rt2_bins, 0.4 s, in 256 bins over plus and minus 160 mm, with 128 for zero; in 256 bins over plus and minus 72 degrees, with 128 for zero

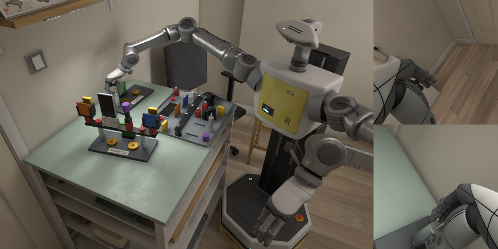R 554 -742 101, 0 0 -100, 85 -53 0, 21, tips 15 31 134, 26 69 135, 7 69 135, -11 44 71. L 604 338 233, 0 0 -100, -100 0 0, 104, tips 9 10 133, 25 -112 135, 6 -113 135, -11 -113 131. Base. Camera 1037 517 872, -49 -63 -61, -79 62 0

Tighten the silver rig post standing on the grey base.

0 128 128 128 128 128 124 251 130 152 118 126 114 124 127 116 123 128 128 124 128 128 128 128 128 128 0 128 128 128 128 128 128 128 128 128 128 128 128 128 128 128
